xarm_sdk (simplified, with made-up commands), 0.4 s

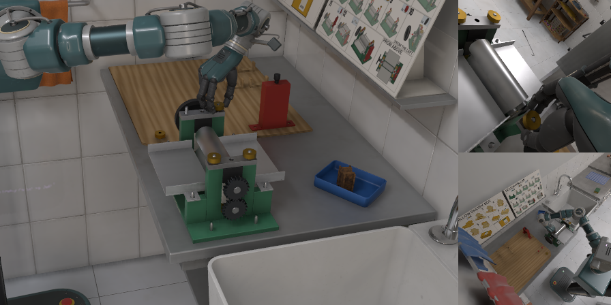R 505 -151 1027, -1 1 -100, -94 -35 1, 33, tips 15 22 124, 23 71 126, 6 71 126, -10 40 66, -22 39 59. Base. Camera -18 -1477 1739, 33 79 -51, 93 -36 6
arm.set_servo_cartesian([504.9, -150.5, 1027.4, 179.4, 0.6, -69.4])
arm.set_gripper_position(295)
arm.move_thumb(15.1, 22.3, 124.5)
arm.move_index(23.3, 70.7, 125.7)
arm.move_middle(5.9, 70.7, 125.5)
arm.move_ring(-9.7, 40.2, 66.1)
arm.move_little(-21.6, 38.6, 59.4)
base.move(0.0, 0.0, 0.0)

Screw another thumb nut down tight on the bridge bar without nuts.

arm.set_servo_cartesian([505.2, -150.2, 1027.7, 179.5, 0.3, -69.6])
arm.set_gripper_position(191)
arm.move_thumb(15.2, 28.4, 124.5)
arm.move_index(23.3, 63.1, 125.8)
arm.move_middle(5.9, 64.0, 125.5)
arm.move_little(-21.3, 38.5, 59.1)
base.move(0.1, 0.0, 0.0)
